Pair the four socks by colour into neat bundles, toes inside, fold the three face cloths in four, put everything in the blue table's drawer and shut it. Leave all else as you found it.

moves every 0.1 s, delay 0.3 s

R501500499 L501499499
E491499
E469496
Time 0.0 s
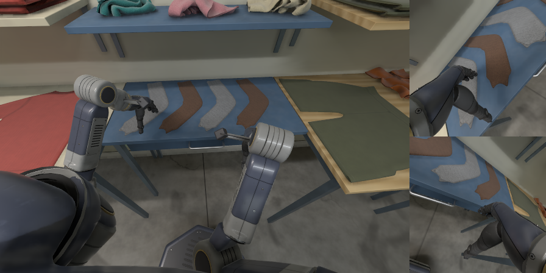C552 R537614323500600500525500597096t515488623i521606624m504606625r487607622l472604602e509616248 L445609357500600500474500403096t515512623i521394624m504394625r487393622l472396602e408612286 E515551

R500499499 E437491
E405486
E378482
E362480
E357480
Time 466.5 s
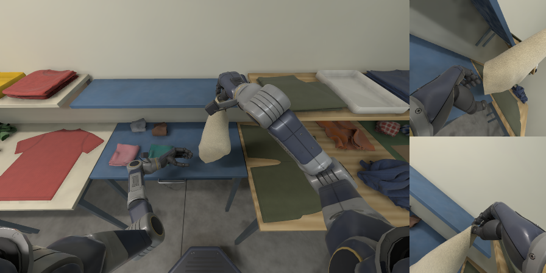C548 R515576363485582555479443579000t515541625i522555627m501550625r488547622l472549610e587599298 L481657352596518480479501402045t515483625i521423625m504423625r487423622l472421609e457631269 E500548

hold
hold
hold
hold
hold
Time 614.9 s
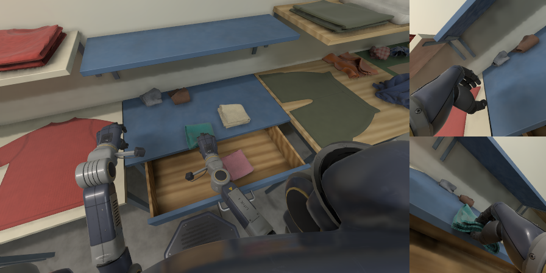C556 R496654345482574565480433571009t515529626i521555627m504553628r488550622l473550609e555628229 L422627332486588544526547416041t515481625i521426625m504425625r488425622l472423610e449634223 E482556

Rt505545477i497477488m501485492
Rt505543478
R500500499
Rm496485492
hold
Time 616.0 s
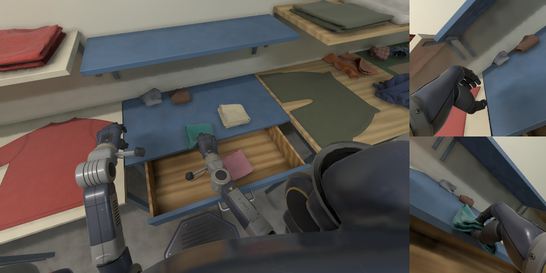C556 R496653345482574565480433571005t517534625i522554626m509554627r487548622l473549609e555627229 L422627332486588544526547416041t515481625i521426625m504425625r488425622l472423610e449634223 E482556

R499479483501490500500
R498486482501489500500
R497492482500487500500
R496495481500486500500
R495496481500485501500
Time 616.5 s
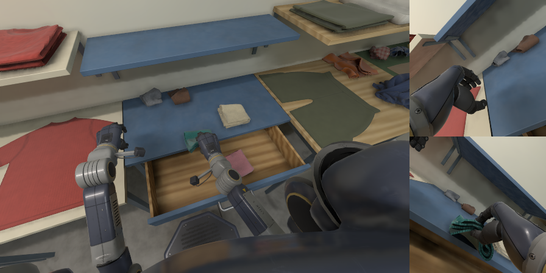C556 R495642337473573562470432567005t517534625i522554626m509554627r488547622l473549609e561624225 L422626332486588544526547416041t515481625i521426625m504425625r488425622l472423610e449634223 E482556

R494497481500484500500
R492498481500482500500
R491498482500482500500
R490498483500483500500
R488499485500483500500
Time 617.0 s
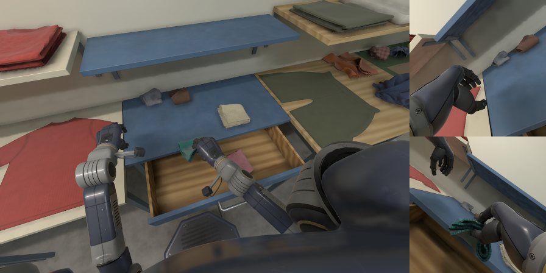C556 R492640327457574552452432556005t518534625i522554626m509554627r488547622l473549609e582620232 L422627333486588544526547416041t515481625i521426625m504425625r488425622l472423610e449634223 E482556

R487500486500483500500
R486500487500483500500
R484502488500484500500
R483503488501484500500
R482504487500484500500
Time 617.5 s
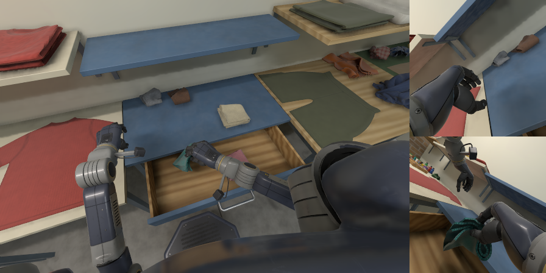C556 R486639319443574536438433540004t519534625i522555626m509554627r488547621l473549609e600613254 L422627332486588544526547416041t515481625i521426625m504425625r488425622l472423610e448634222 E482556

R480505488500484500500
R479506490500484500500t501542478
R480504491500486500500e486499532
R482503492501488500500e484511511
R484504493501490500500e481523492
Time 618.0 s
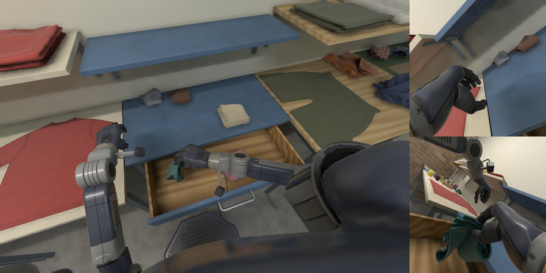C556 R474642312434574515428433516004t520534625i521555627m508553627r488547621l473549609e601608279 L422626332486588544526547416041t515481625i521426625m504425625r488425622l472423610e448634222 E482556

R482507493500489499500e473531483
R477510493500488499500e461538474
R477512494500489499500e453538468
R480511494500491499500e451533466
R482510494501492499500e442529460
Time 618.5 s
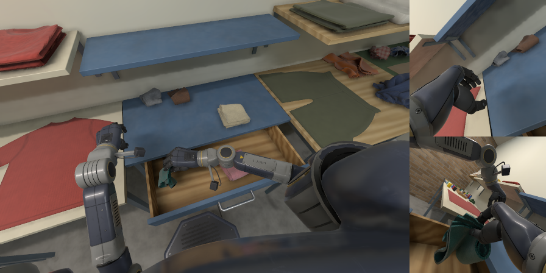C556 R464645307433574500426433499004t521535625i521555627m508552626r488547621l473549609e590616284 L422626332486588544526547416041t515481625i521426625m504425625r488425622l472423610e448634222 E482556

R486511494500493499500e429523448
R489510494500495499500e419512447
R489506495500496499500e430502464
R490505495500495499500e451497483
R491504497501495499500e467496495
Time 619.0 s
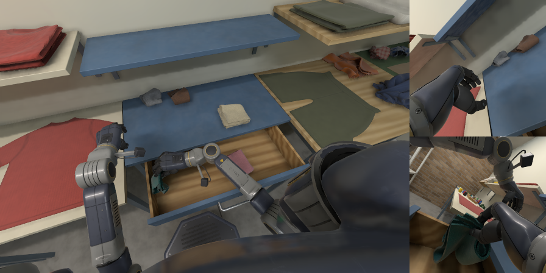C556 R454652304434575489426434488004t521535625i521555627m508552626r488547621l473549609e559633261 L422627332486588544526547416041t515481625i521426625m504425625r488425622l472423610e448634222 E482556

R491504497501496499500e477497499
R492504497500497500500e483497500
R495502497
hold
hold
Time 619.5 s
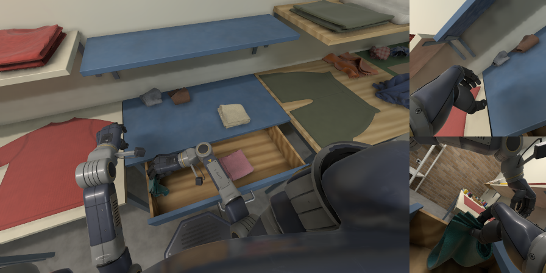C556 R448655303436576485427435481003t522535625i521555627m508552626r488547621l473549609e534633251 L422627332486588544526547416041t515481625i521426625m504425625r488425622l472423610e449634222 E482556

hold
hold
R501501499500501501500
R501502499499502503500
R501504499499504506500
R502506498498507509500e530504502
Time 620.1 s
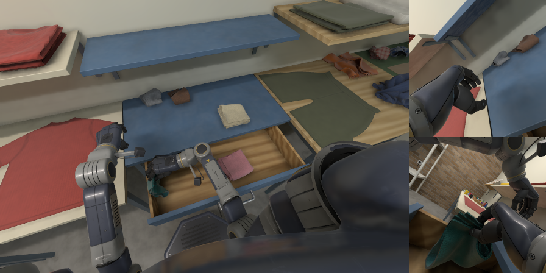C556 R447655302436575484427434481003t522535625i521555627m508552626r488547621l473549609e532632251 L422627332486588544526547416041t515481625i521426625m504425625r488425622l472423610e449634222 E482556

R502508498498507509500e537505508
R503510500499505507500e533503513
R506513502500503504500
R510514503
R513514503
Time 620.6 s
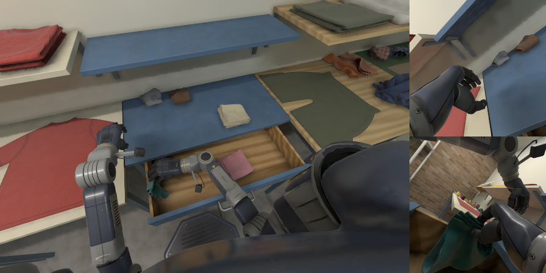C556 R447658302426566489435425490003t521535625i521555627m508552626r488547621l473549609e544634253 L422626332486588544526547416041t515481625i521426625m504425625r488425622l472423610e449634222 E482556

R516514504500500499500
R517514504500499497500
R517512504500497496500e483500493
R516512504501496494500
R515511505502496493500
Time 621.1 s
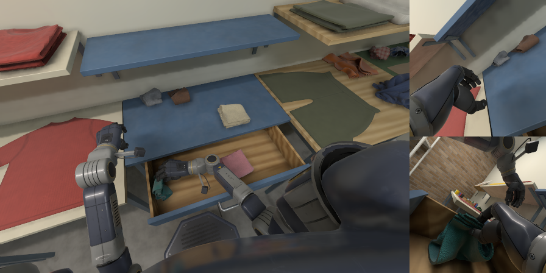C556 R454666305425566490435425491003t521535625i521555627m508552626r488547621l473549609e552634256 L422627332486588544526547416041t515481625i521426625m504425625r488425622l472423610e449634222 E482556

R515512504501496494500
R516512505501496494500
R515512504501497494500
R515513504501497494500
R516513504502498494500
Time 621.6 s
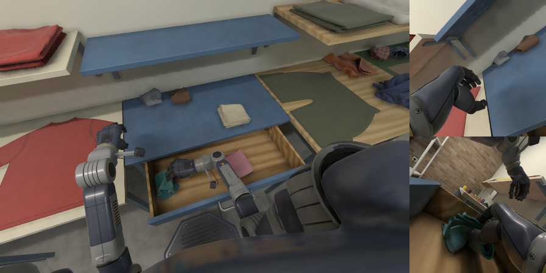C556 R463674307433573486428432485003t522535625i521555627m508552626r488547621l473549609e542634254 L422627332486588544526547416041t515481625i521426625m504425625r488425622l472423610e449634222 E482556

R515511504502498495500
R514511504501498495500
R512509503501499496500
R508506502501500497500
R505504501
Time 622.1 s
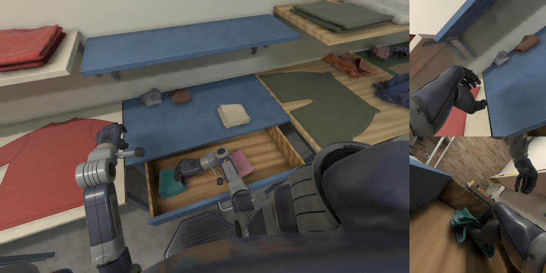C556 R471680310441579485423439480003t522535625i521555627m508552626r488547621l473549609e536634256 L422627332486588544526547416041t515481625i521426625m504425625r488425622l472423610e449634222 E482556

R503502500500500499500
hold
hold
R500499499t499540480i498476489
R501498499t497529487i499486494m497494496r499507501l498506501
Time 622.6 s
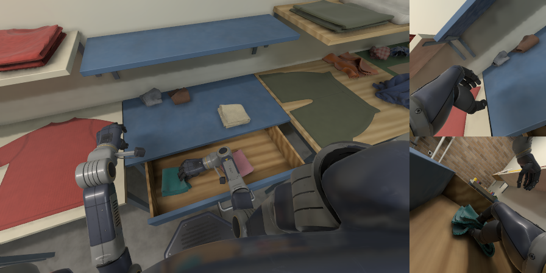C556 R475684311445582486421443479003t521535625i521555626m508552626r488547621l473549609e535633257 L422627332486588544526547416041t515481625i521426625m504425625r488425622l472423610e449634222 E482556

Rt495504497i500505499m497508499r499516501l498514502
R501499500t494486500i500516500m498517500r499528502l500526500
Rt493483500i499519499m498520500r500519500l501521499
R500498499t495482499i499517498m498518499r501509499l502512499
Rt498492499i500507499m499509500r501504498l501505499
R501498500500500501500t500499500i500501500m500502500
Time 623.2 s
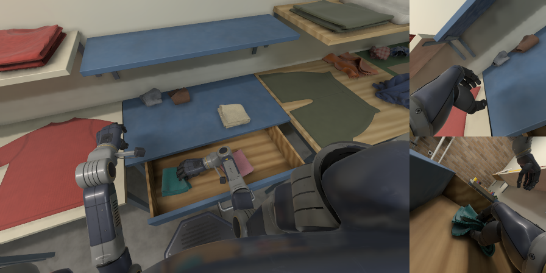C556 R475684311445582486420443479012t519533624i521561626m505559625r487562623l471563611e535633257 L422627332486588544526547416041t515481625i521426625m504425625r488425622l472423610e449634222 E482556

Rr500503500
R501498499
Ri500499500
hold
R501499500
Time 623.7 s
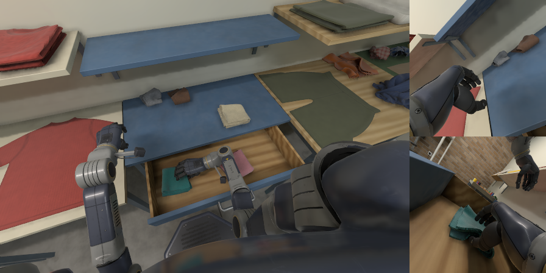C556 R475683311444582485421442479041t515518625i521575625m504575625r487575622l473577609e535633257 L422627332486588544526547416041t515481625i521426625m504425625r488425622l472423610e449634222 E482556

hold
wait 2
R503499500
R508499501500500499500
R514499503
R518499505500500498500e497500502
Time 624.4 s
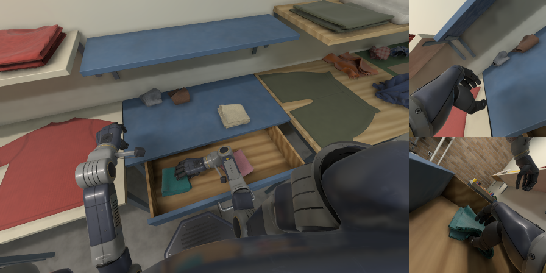C556 R475683311444582485421442479040t515519625i521574625m504575625r487575622l473577609e536633257 L422627332486588544526547416041t515481625i521426625m504425625r488425622l472423610e449634222 E482556

R519498505501500497500e497500502
R517495504501500497500
R515490503501500497500
R512485503501500496500
R508486502501500497500
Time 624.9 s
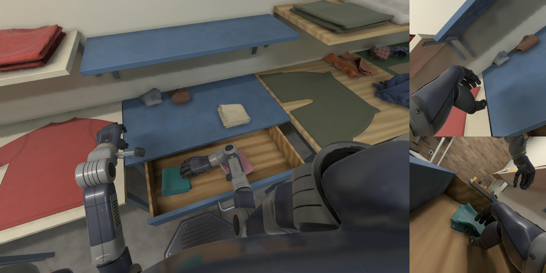C556 R483682314447584486419445479040t515519625i521574625m504575625r487575622l473577609e535633258 L422626332486588544526547416041t515481625i521426625m504425625r488425622l472423610e449634222 E482556

R504490500
R501495499500500499500
hold
hold
R502495500500501500500t500498500i500503500m500503500r500503500l500503500
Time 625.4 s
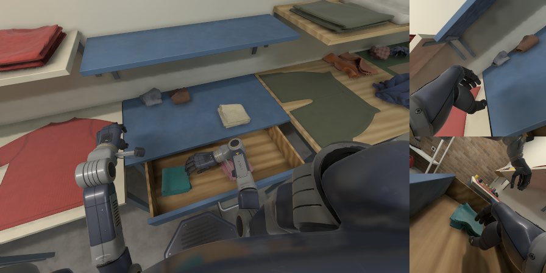C556 R489676315451586488416450478040t515519625i521574625m504575625r487575622l473577609e538634257 L422626332486588544526547416041t515481625i521426625m504425625r488425622l472423610e449634222 E482556

R503489500500502500500
R506481501501503499500
R508473502501505498500
R511468503501507497500
R513467505501509497500
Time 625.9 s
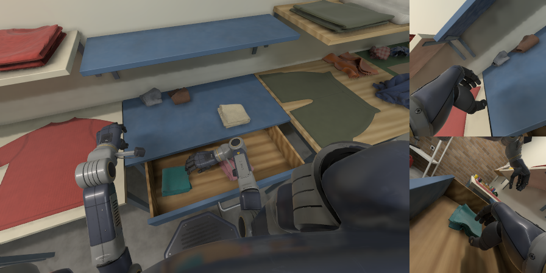C556 R489674316452587488416450480044t515518625i521576625m504577625r487577622l473579609e541634256 L422626332486588544526547416041t515481625i521426625m504425625r488425622l472423610e449634222 E482556

R514469506500510498500e531497496
R515474506500511498500e525496496
R517478508500512498500e517496494
R519481511500513498500e511497495
R520482514500513498500e506499496
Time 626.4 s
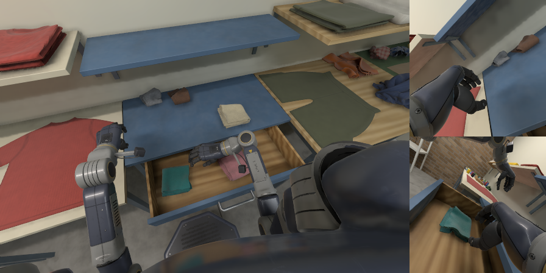C556 R495657319456589496411455492045t515517625i521577625m504577625r487578622l473580609e557634253 L422626332486588544526547416041t515481625i521426625m504425625r488425622l472423610e448634222 E482556

R521483517500515498500e501500497
R522485519500516498500
R523486521500516498500
R523487522500517498500
R523489523499518497500e492502505
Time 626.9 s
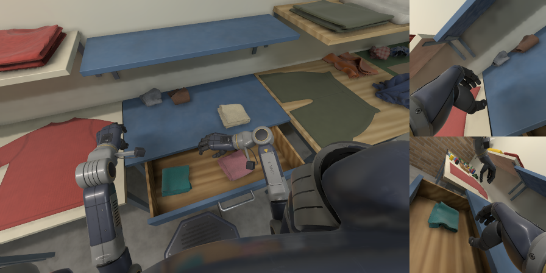C556 R506646326460591507410459515045t515517625i521577625m504577625r487578622l473580609e562632251 L422627332486588544526547416041t515481625i521426625m504425625r488425622l472423610e448634222 E482556

R523491524499517497500e501500507
R522493524499517498500e508499508
R522496525499517498500e513499507
R521498525499517498500e515498508
R522500528499517497500e519496510
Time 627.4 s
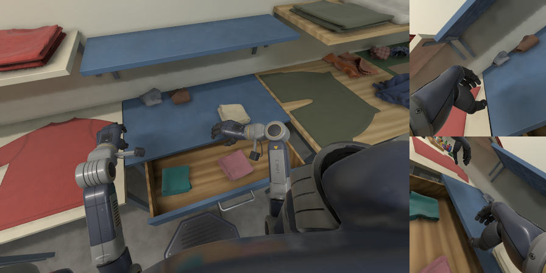C556 R519640340468593517418464544045t515517625i521577625m504577625r487578622l473580609e559633253 L422627332486588544526547416041t515481625i521426625m504425625r488425622l472423610e449634222 E482556

R523501531499517497500e521494513
R522503533499517498500
R522504533499517499500
R520506532498517498500
R517507529498516498500
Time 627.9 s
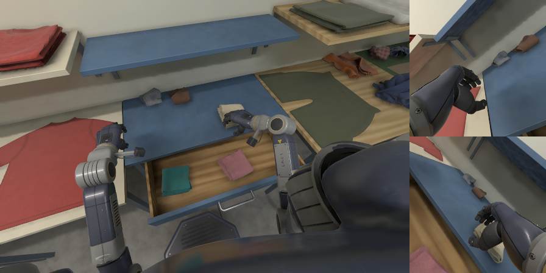C556 R532640356479595523435469569045t515517625i521577625m504577625r487578622l473580609e569631258 L422626332486588544526547416041t515481625i521426625m504425625r488425622l472423610e448634222 E482556

R511509523498515498500
R506511517497513498500
R502517510497510498500
R499522504498508498500
R497519501498505499500
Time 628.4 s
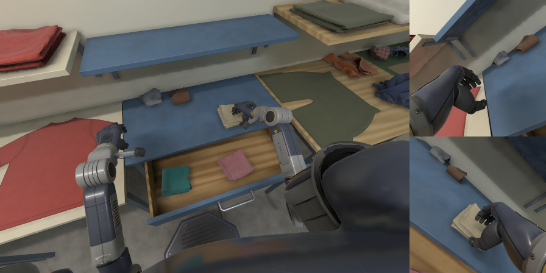C556 R542643373489597523458474587045t515517625i521577625m504577625r487578622l473580609e577628268 L422627332486588544526547416041t515481625i521426625m504425625r488425622l472423610e448634222 E482556

R497512500499503500500
R499505499
hold
R500499499500500499500
hold
